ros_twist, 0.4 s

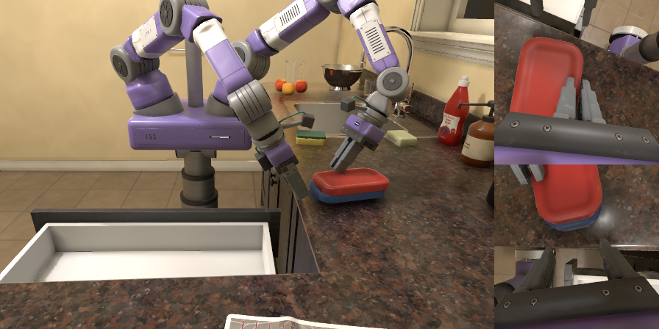R 445 275 950, -10 49 -87, 98 19 0, 70. L 379 390 967, 10 -50 -86, -98 -20 0, 11. Camera 1123 138 1304, -91 3 -41, 3 100 2

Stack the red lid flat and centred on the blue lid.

right_twist: {linear: {x: 0.000, y: 0.000, z: 0.000}, angular: {x: 0.00, y: 0.00, z: 0.00}}
right_gripper: {position: 0.070}
left_twist: {linear: {x: 0.000, y: 0.000, z: 0.000}, angular: {x: 0.00, y: 0.00, z: 0.00}}
left_gripper: {position: 0.025}
